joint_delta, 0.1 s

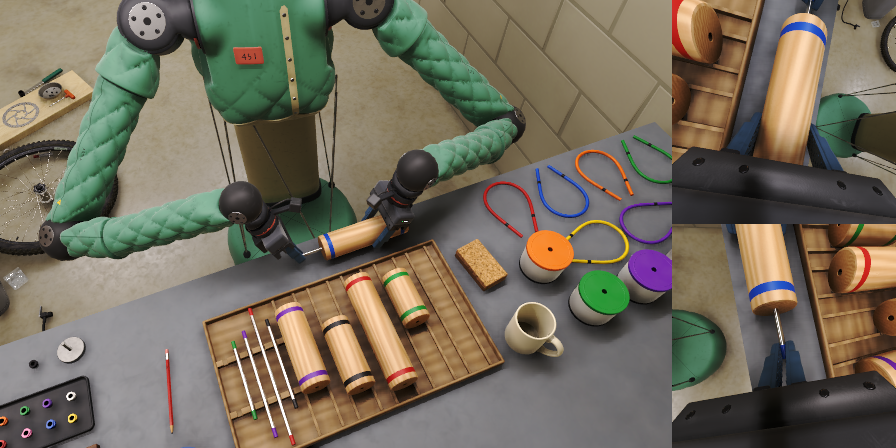R joints 40 38 -53 134 -124 85 -28, 559 -14 884, 21 47 -86, 94 17 31, 7. L joints 21 46 -27 137 -110 93 -20, 529 169 878, 7 -45 -89, -99 -17 1, 60. Torso joints 647. Camera 1159 -35 1915, -54 10 -84, 21 98 -1

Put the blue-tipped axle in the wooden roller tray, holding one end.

R489549524503533476468493 L500500500500499500499490
